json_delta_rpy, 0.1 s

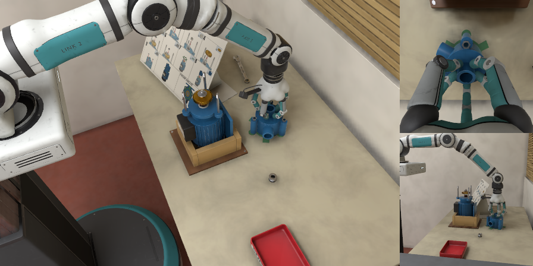R 740 30 85, 1 0 -100, 81 59 0, 32, tips 0 -24 147, 23 -7 147, 14 19 147, -13 20 147, -23 -8 147. Base. Camera 305 -639 973, 17 60 -78, 93 -36 -8

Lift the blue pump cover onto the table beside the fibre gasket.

{"arm": {"position": {"x": 0.1, "y": 0.2, "z": -0.3}, "grip": 0.20, "thumb": {"thumb_x": 0.0, "thumb_y": -1.3, "thumb_z": -0.3}, "middle": {"middle_x": 1.1, "middle_y": 0.5, "middle_z": -0.3}, "ring": {"ring_x": -0.6, "ring_y": 0.9, "ring_z": -0.2}, "little": {"little_x": -0.8, "little_y": -0.9, "little_z": -0.3}}}
